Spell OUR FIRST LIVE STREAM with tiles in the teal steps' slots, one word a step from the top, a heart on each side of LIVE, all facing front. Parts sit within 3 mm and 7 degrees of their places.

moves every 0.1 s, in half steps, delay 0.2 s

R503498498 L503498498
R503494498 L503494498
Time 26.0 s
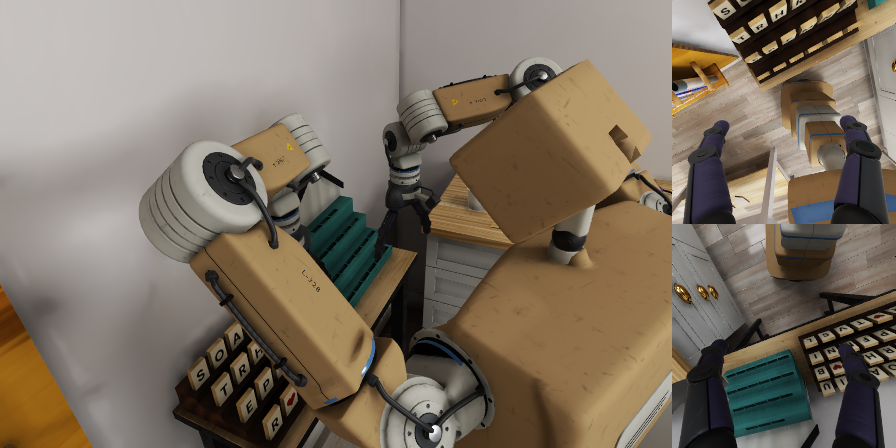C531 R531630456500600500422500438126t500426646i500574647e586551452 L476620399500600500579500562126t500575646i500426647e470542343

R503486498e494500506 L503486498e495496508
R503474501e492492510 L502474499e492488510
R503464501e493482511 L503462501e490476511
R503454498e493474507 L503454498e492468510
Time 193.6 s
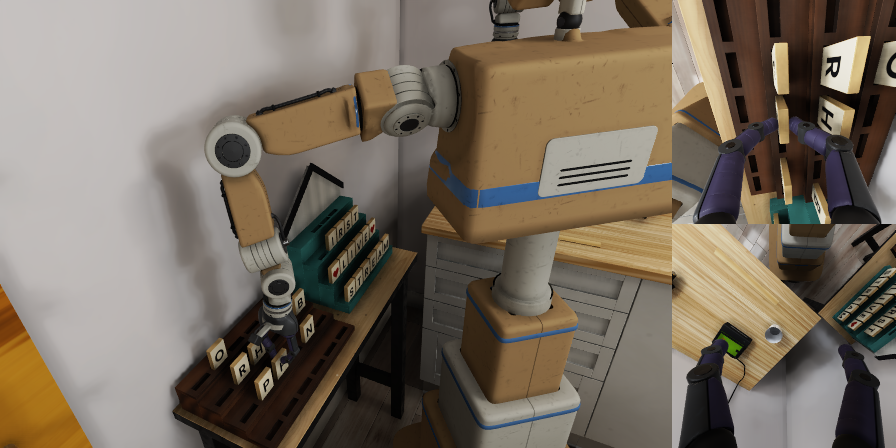C531 R604581551500600500402500481126t500426646i500574647e652508525 L458685429488599506412486546010t500513647i500487647e457560429

L502458499
Re494500499 L503444501t500489495i500517492e501448476
L507438512e503442475
L513440528e506448480
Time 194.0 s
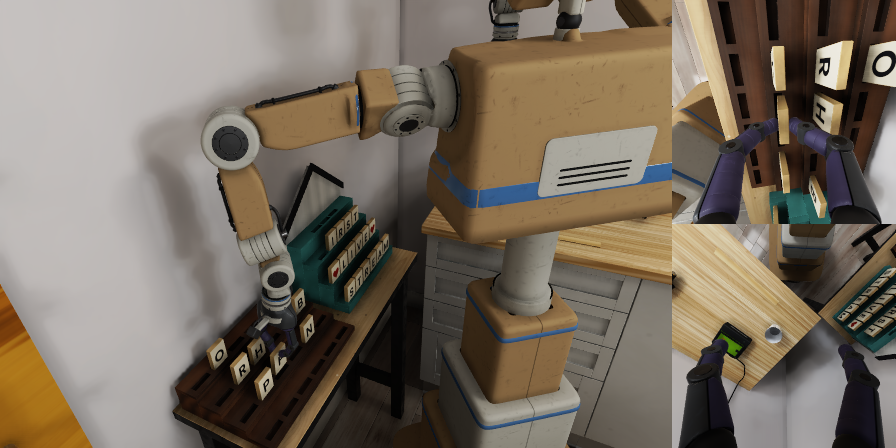C531 R604581551500600500402500481126t500426646i500574647e652508525 L458679429488599506412486546007t500512646i500488647e457555426

L518446548
L521450555
L523454571
L527458580
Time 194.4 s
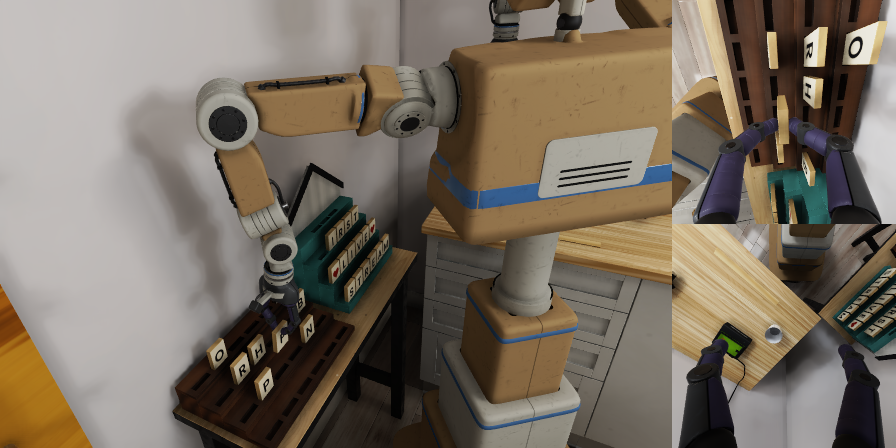C531 R604581551500600500402500481126t500426646i500574647e652508525 L460669434488599506412486546007t500511645i500488647e458544421

L532462589
L534466595499498498500
L534470599
L535472601499500498500
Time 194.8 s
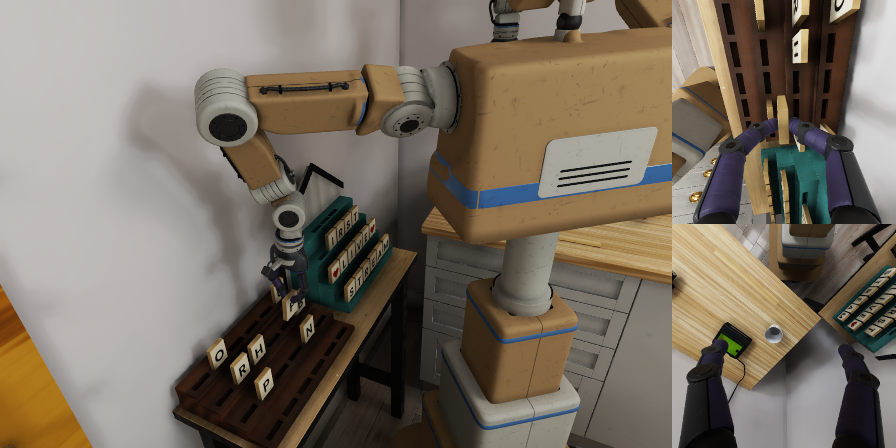C531 R604581551500600500402500481126t500426646i500574647e652508525 L466660453488599506412486546007t500511645i500488647e458542421

L535476605
L536482603
L535488601
L535492596e508552596
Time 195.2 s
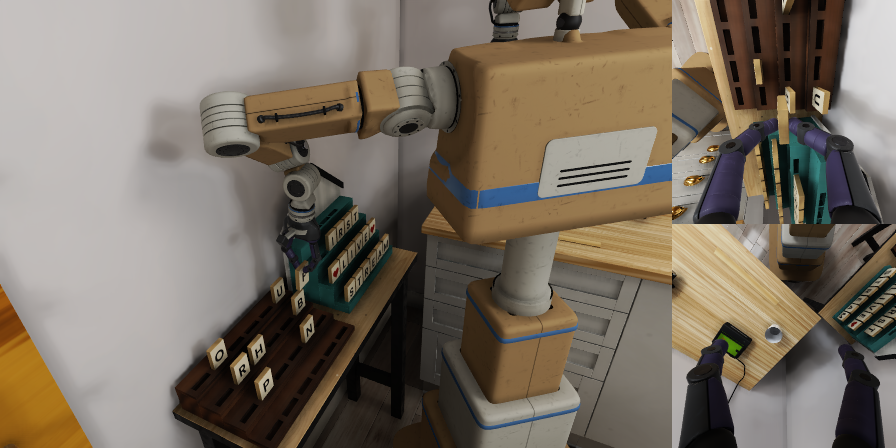C531 R604581551500600500402500481126t500426646i500574647e652508525 L472655475489599506412488545007t500511645i500488647e456552431

L534496592e515542595
L530500585e520534589
L528506575500500500500e522522581
L524510565e522510573
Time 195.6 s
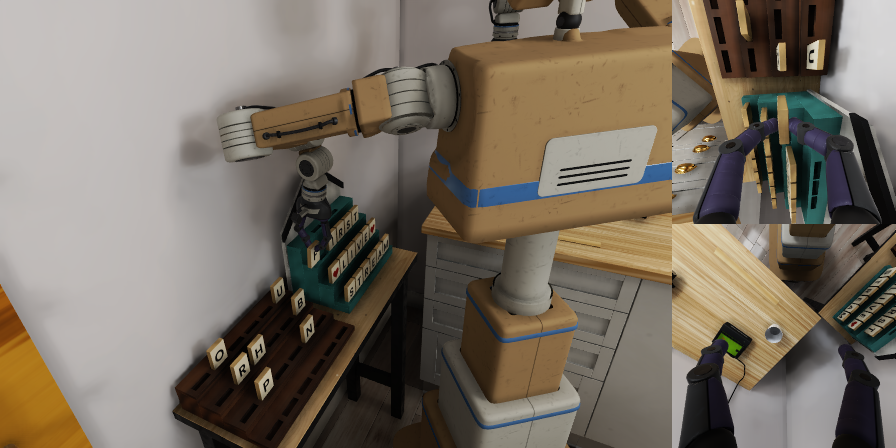C531 R604581551500600500402500481126t500426646i500574647e652508525 L478654495489599506412488545006t500511645i500488647e457563449

L520512551500500500500e521506560
L515514538e518504548
L508508521e510500527
L504502507
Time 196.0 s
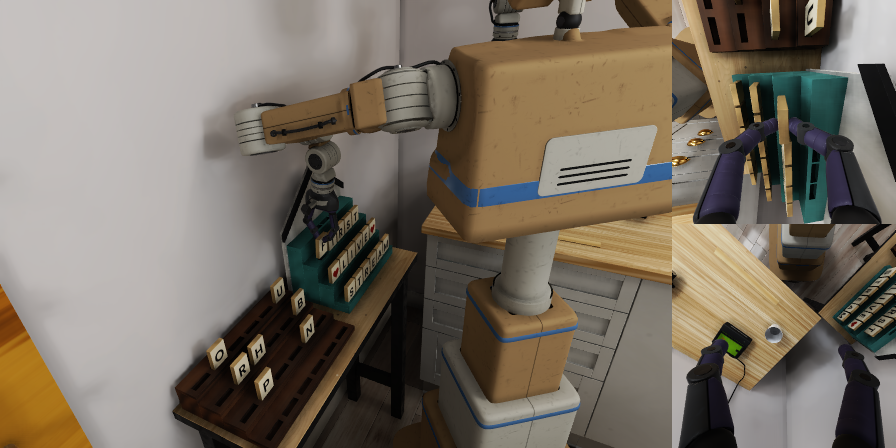C531 R604581551500600500402500481126t500426646i500574647e652508525 L482657507490599505412489545006t500511645i500488647e461566464

hold
hold
L503498498
L503500498499500498500
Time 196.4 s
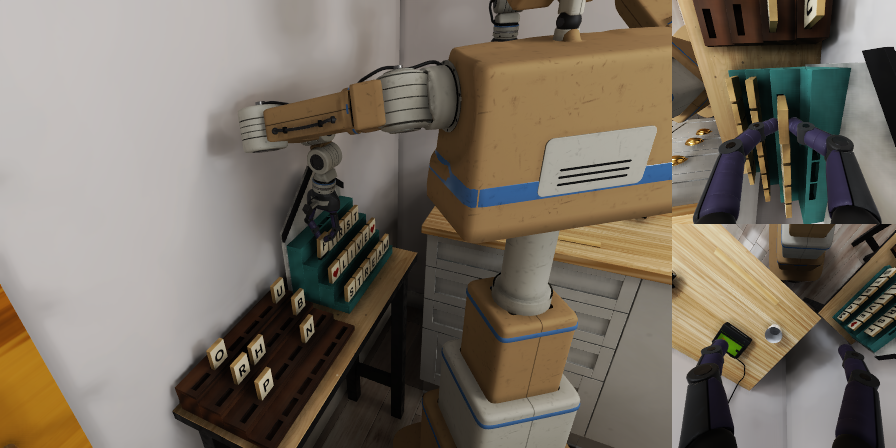C531 R604581551500600500402500481126t500426646i500574647e652508525 L482658509490599505412488546006t500511645i500488647e462566467

L503504498
L503506498
L502508499
L501508497
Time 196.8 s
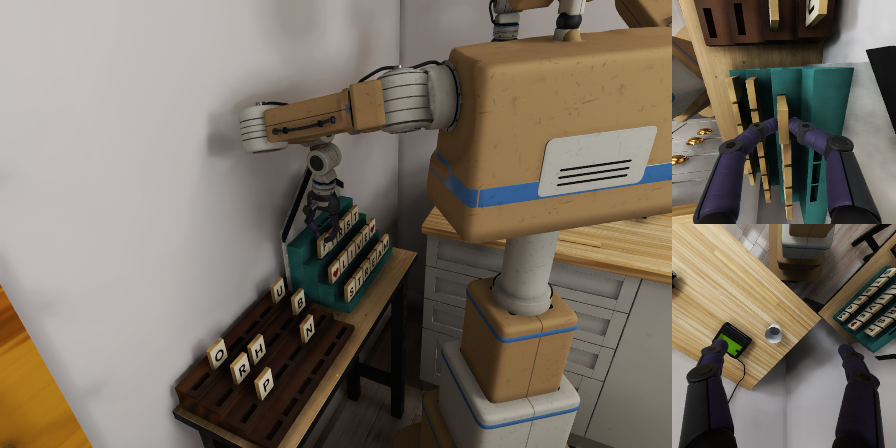C531 R604581551500600500402500481126t500426646i500574647e652508525 L483659509491599505412489546006t500511645i500488647e462566467

L502508496
L503508498
L502508499
hold
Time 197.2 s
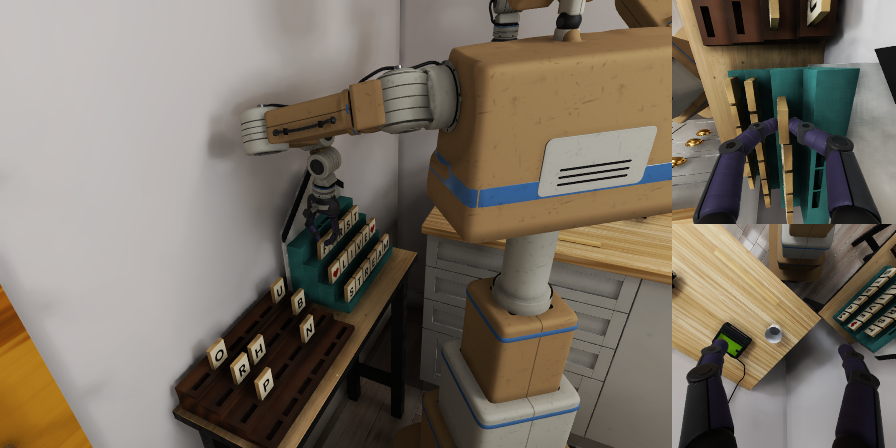C531 R604581551500600500402500481126t500426646i500574647e652508525 L483661509491599505412490546006t500511645i500488647e462568467

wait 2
Lt500493497i500513494
L503496498t500497499i500505498
Lt500501500i500499500
L503496498t500503500i500497500
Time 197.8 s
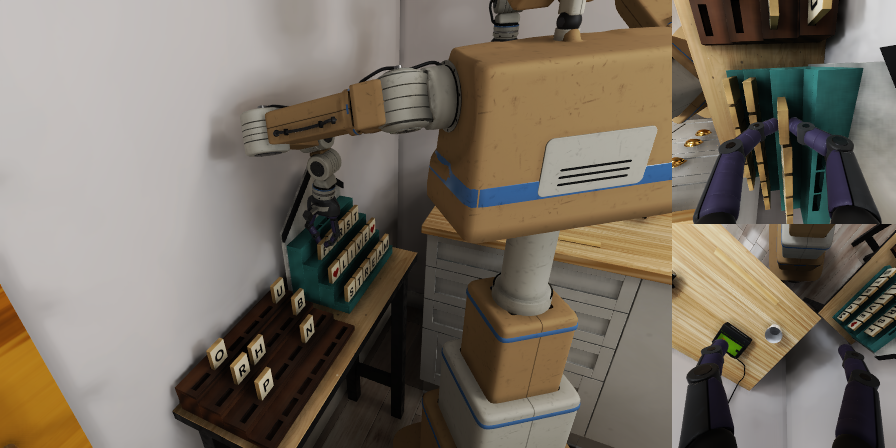C531 R604581551500600500402500481126t500426646i500574647e652508525 L482662509491599505412489546007t500511645i500488646e462568467

L503492498t500505500i500495500
L502488496t500507500i500494500
L501476497t500505500i500496500
L501466497t500502500
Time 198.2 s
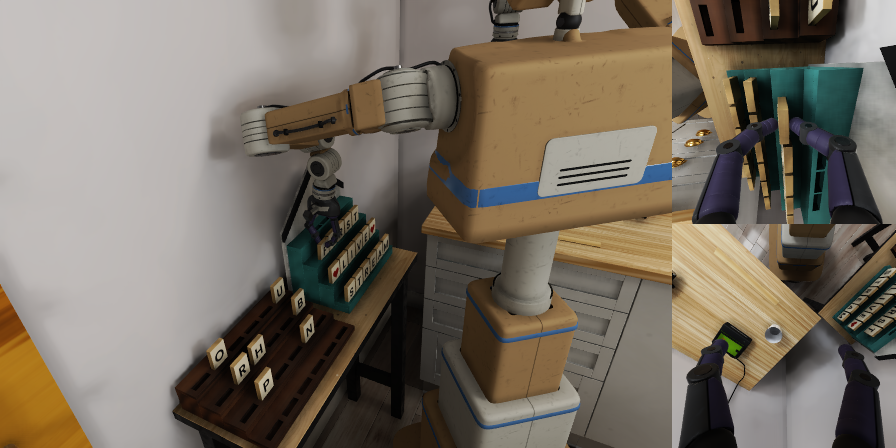C531 R604581551500600500402500481126t500426646i500574647e652508525 L483662509491599505412489546013t500515646i500485647e462568467

L496464486
L489472471
L478482454
L473490442
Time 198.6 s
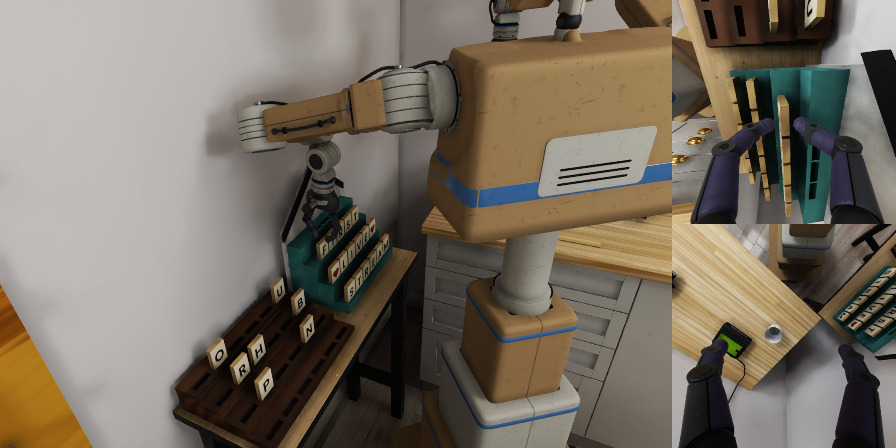C531 R604581551500600500402500481126t500426646i500574647e652508525 L482657508491599505412489546022t500520646i500481647e461565465

L465496430
L462502420
L456506412501500502500
L454510408
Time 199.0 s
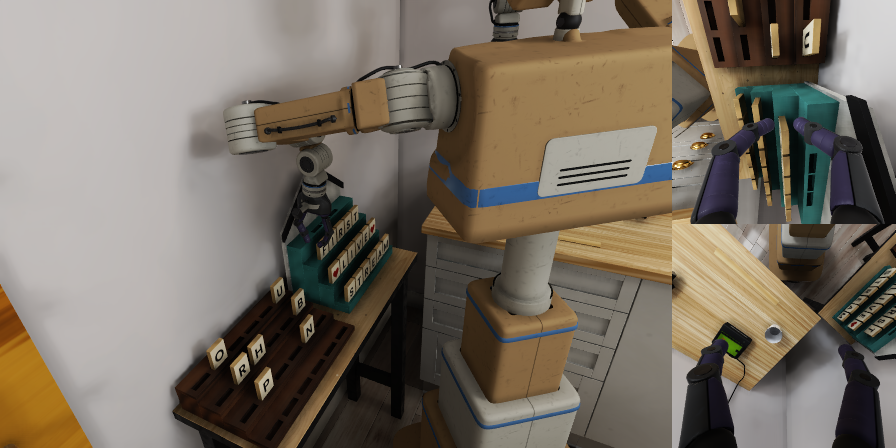C531 R604581551500600500402500481126t500426646i500574647e652508525 L476655498490599505412489546022t500519646i500481647e457562454

L450514402
L450518397
L448520395
L448522395501500502500
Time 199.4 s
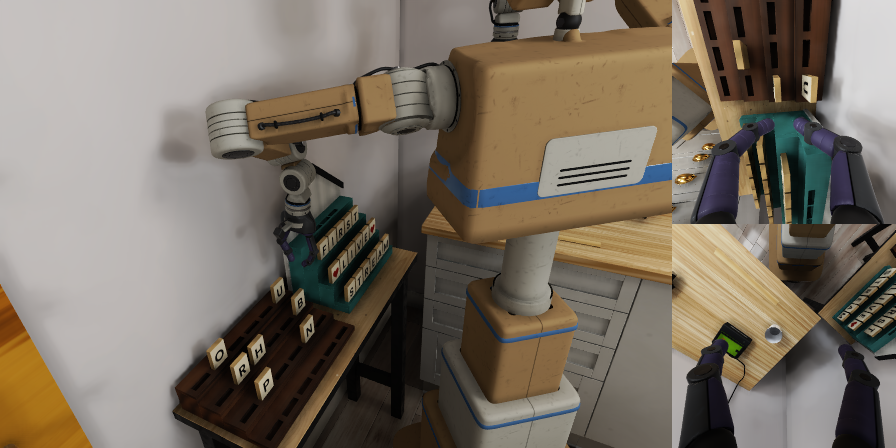C531 R604581551500600500402500481126t500426646i500574647e652508525 L467657479490599505412488545022t500519646i500481647e455555436

L447524396
L447524396
L449524400503500501500
L452524405e506490480
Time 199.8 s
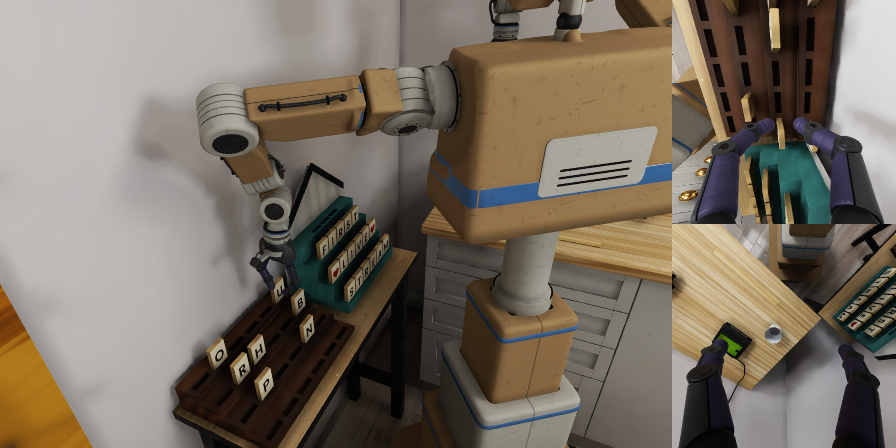C531 R604581551500600500402500481126t500426646i500574647e652508525 L456663458489599505412488546022t500519646i500481647e457547423

L455524410501500502500e503502486
L458522418
L463520426501500502500
L470518434501500502500
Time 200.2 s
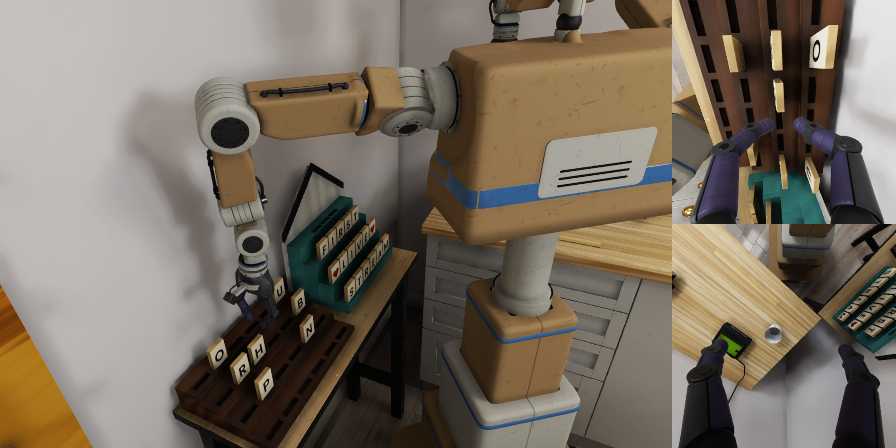C531 R604581551500600500402500481126t500426646i500574647e652508525 L446669438489599506412487545022t500519646i500481647e458544419

L476514447
L483508461
L491506478
Re496500498 Le497508514
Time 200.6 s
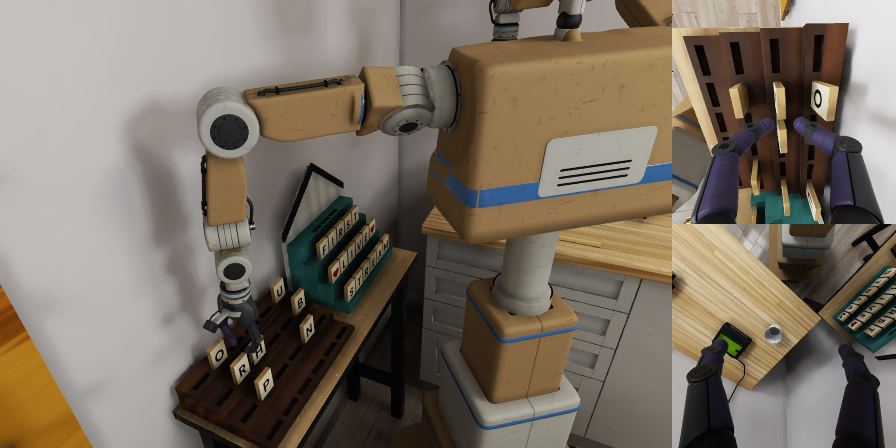C531 R604581551500600500402500481126t500426646i500574647e652508525 L439673425488599506412487546022t500519646i500481647e458547420

hold
hold
hold
hold
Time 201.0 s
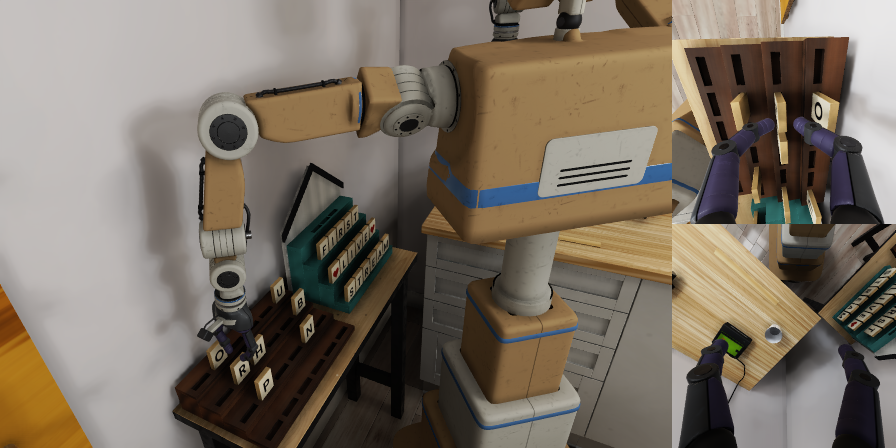C531 R604581551500600500402500481126t500426646i500574647e652508525 L438674422488599506412487546022t500519646i500481647e457549422

L503506498
L502518499
L502526499
L503526501t500496500i500505500
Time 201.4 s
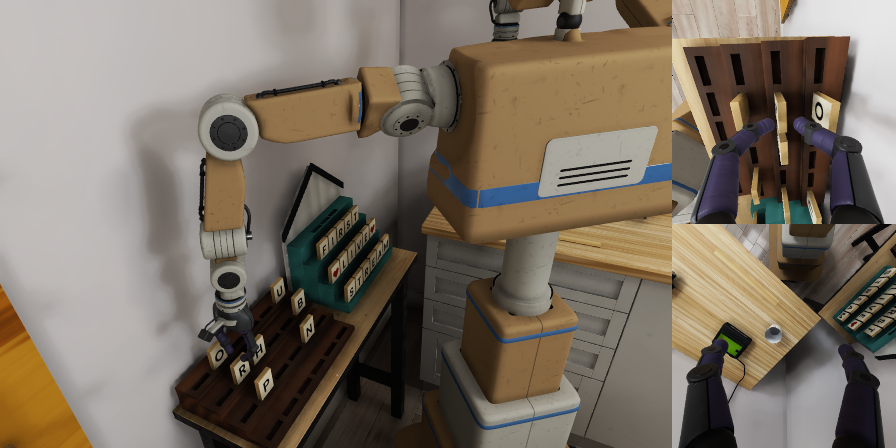C531 R604581551500600500402500481126t500426646i500574647e652508525 L438675422488599506412486545022t500519646i500481647e457549422

L504518500
L505508497t500496500i500505500
L502500496t500496500i500505500
Lt500496500i500505500
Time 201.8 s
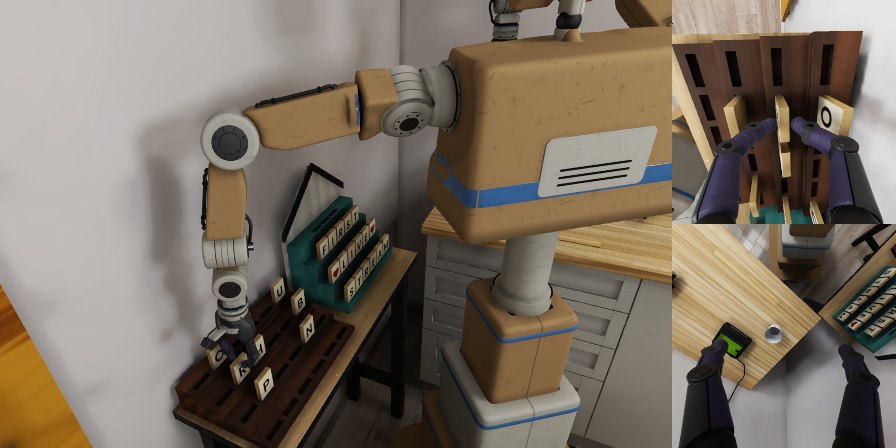C531 R604581551500600500402500481126t500426646i500574647e652508525 L438680422488599506412487545014t500516646i500485647e457555426

Lt500496500i500505500
L502496499t500497499i500506498
L503488501t500494497i500511495
L503474501t500490495i500516492
L502456499
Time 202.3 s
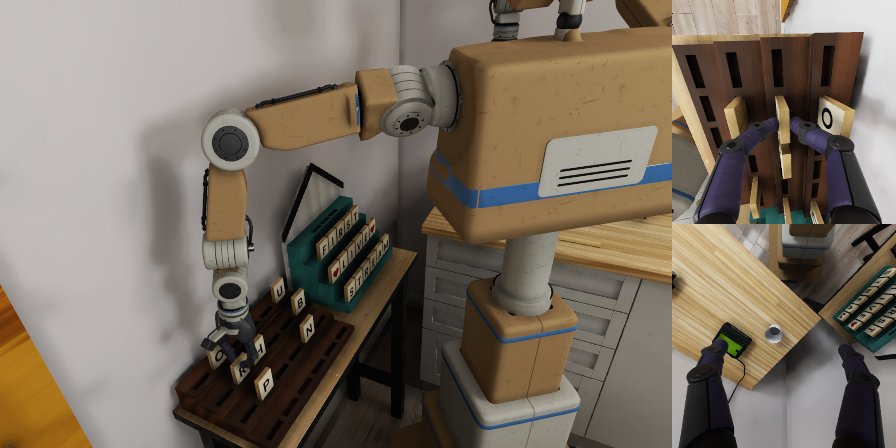C531 R604581551500600500402500481126t500426646i500574647e652508525 L438680422488599506412487545009t500513646i500488647e457556426

L502442496t500489496i500516493
L503432498
L504428500e512438474
L508432509501500502500
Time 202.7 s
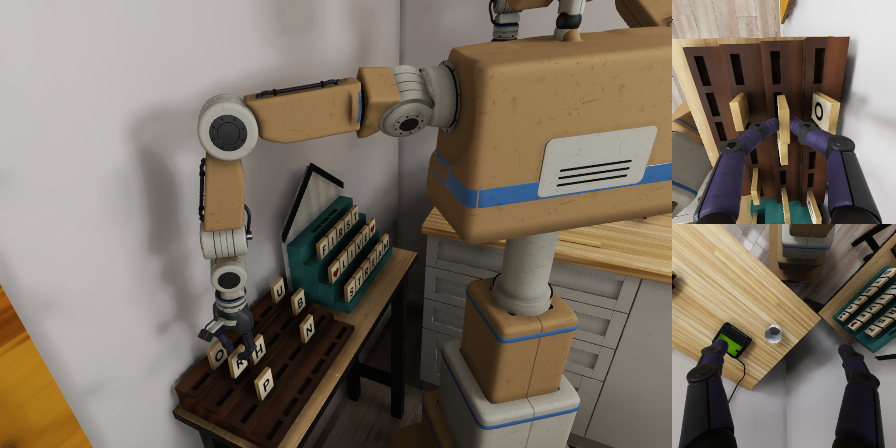C531 R604581551500600500402500481126t500426646i500574647e652508525 L438673422488599506412486545007t500512645i500489646e457548422

L513434518
L520438532503500501500
L526442541503500501500
L533450552501500502500
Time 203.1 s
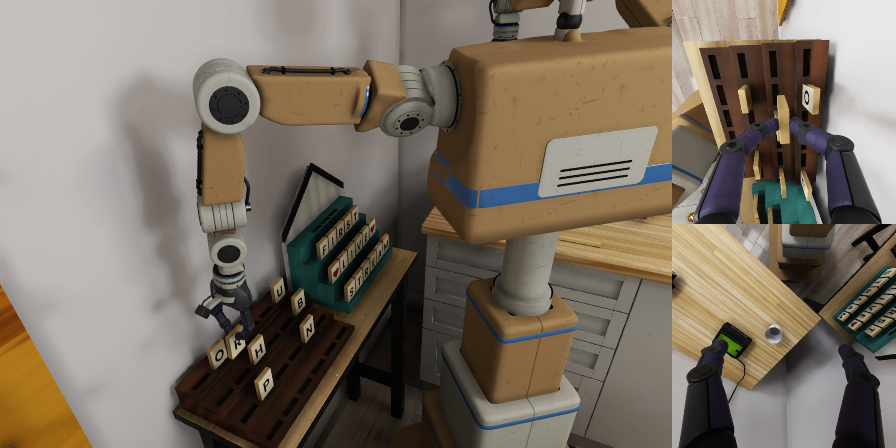C531 R604581551500600500402500481126t500426646i500574647e652508525 L439659424487599506412485545007t500512646i500489647e461534416

L538456561502500503500
L542460570
L546464577502500503500
L548468583502500503500
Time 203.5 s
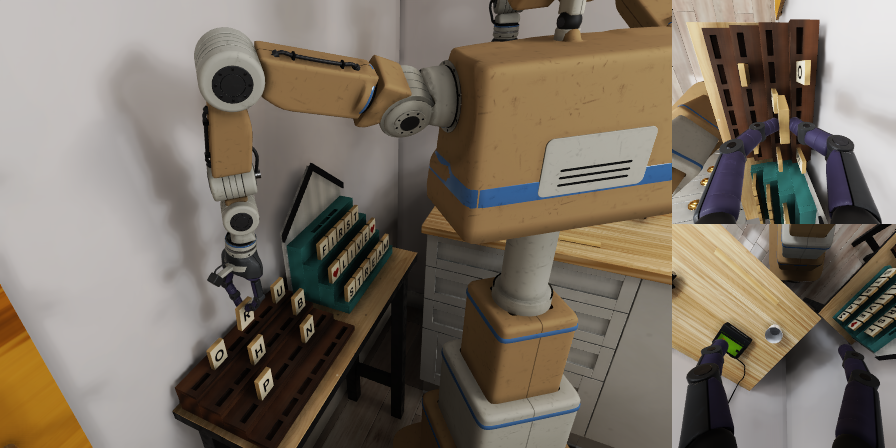C531 R604581551500600500402500481126t500426646i500574647e652508525 L444650433485599507412484545007t500512646i500489647e464526415

L552470590502500503500
L554476594502500503500
L556480597502500503500
L557484599502500503500
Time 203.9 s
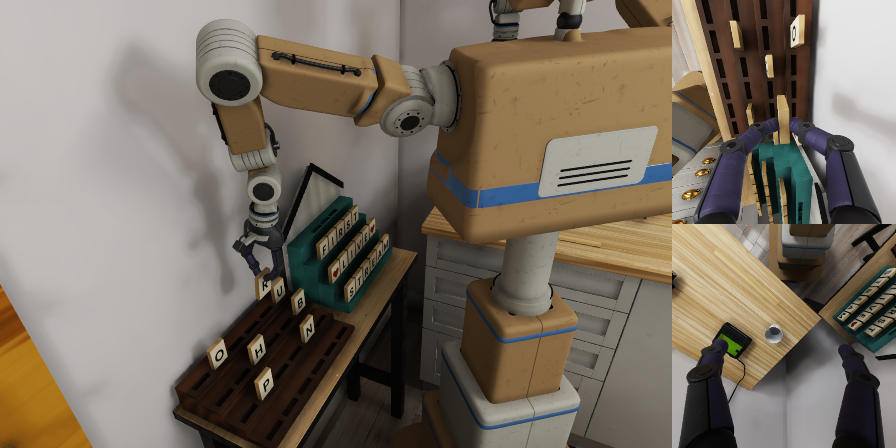C531 R604581551500600500402500481126t500426646i500574647e652508525 L452643450483598509413481545007t500512646i500489647e463525417

L556484597503500505500
L539488570
L524492542
L513496520
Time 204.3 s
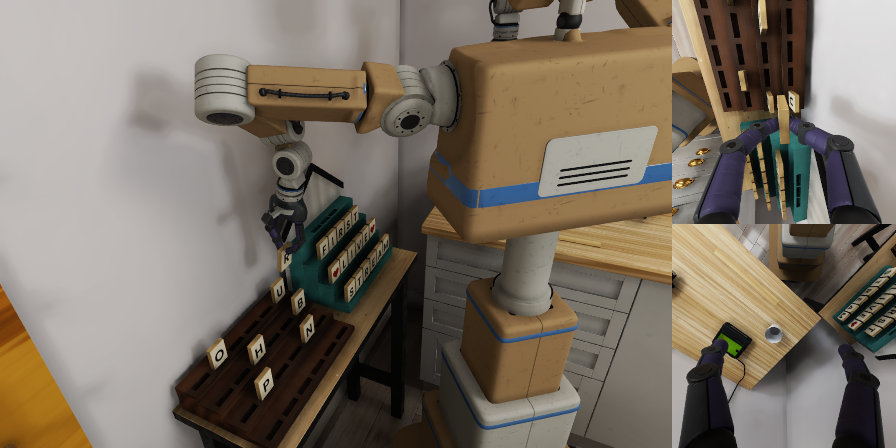C531 R604581551500600500402500481126t500426646i500574647e652508525 L464639473480597510413478545007t500512646i500489647e457539427

L513496518501500502500
L513496518
L513498518
L514498519e498528530
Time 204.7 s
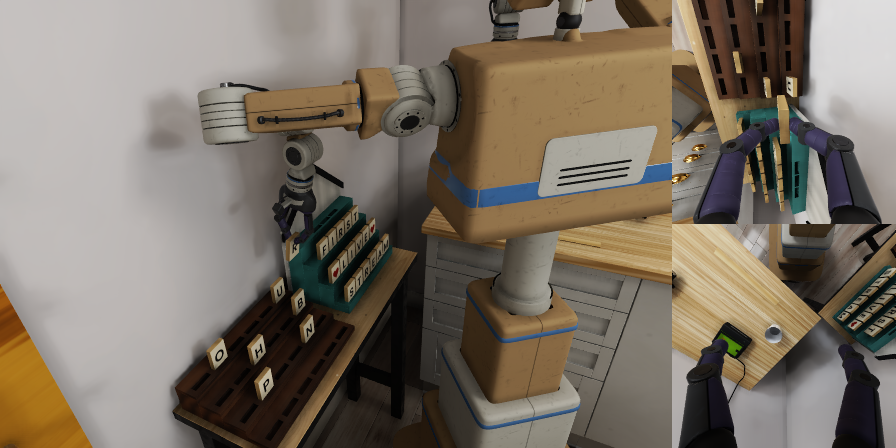C531 R604581551500600500402500481126t500426646i500574647e652507525 L467639479479597511414477544007t500512646i500489647e455549433

L516498521e498516534
L516496521501500502500e498504539
L518494524501500502500e501496547
L530492552502500503500e504486585
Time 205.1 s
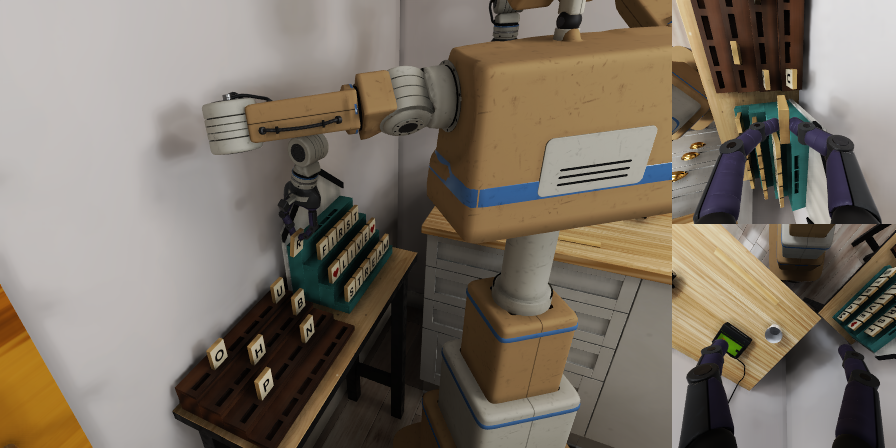C531 R604581551500600500402500481126t500426646i500574647e652507525 L470639484479597511414476544007t500512646i500489647e455554438

L543494584501500506500e517484629
Re494502501 L549494601501500506500e533478642
Re494504499 L556500604500500504500e547472638
Re495506496 L551500600503500505500e556466623
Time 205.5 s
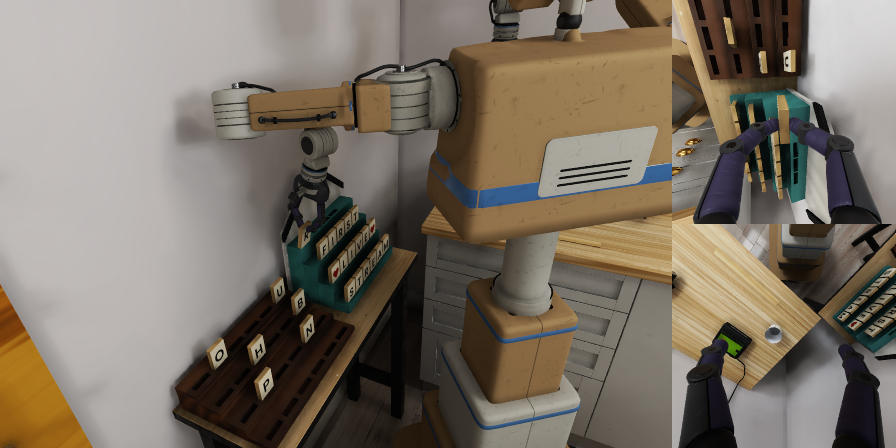C531 R604581550500600500402500481126t500426646i500574647e652507525 L474638492477597512414474544007t500512646i500489647e456552454

L549500597e565462611
L542502589502500503500e565478592
L539506589502500503500
L537508581504500502500
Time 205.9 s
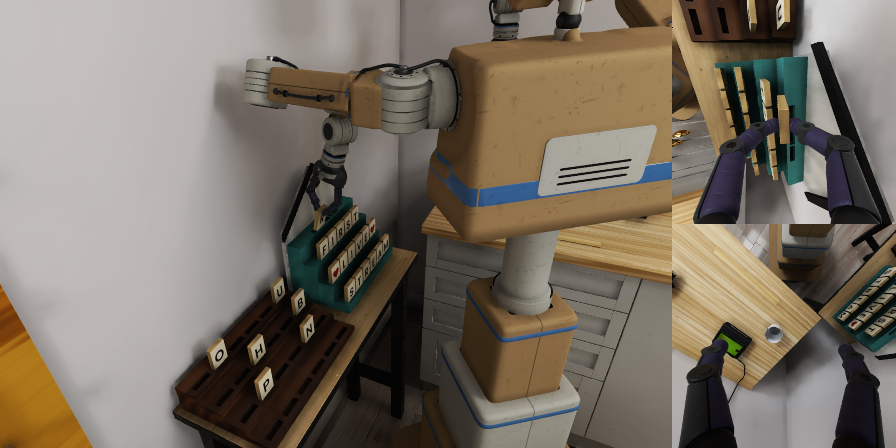C531 R604581551500600500402500481126t500426646i500574647e652507525 L484639516474596513415471544007t500512646i500489647e467546480

L533510576
L526512568504502502500
L520514558
L510514546
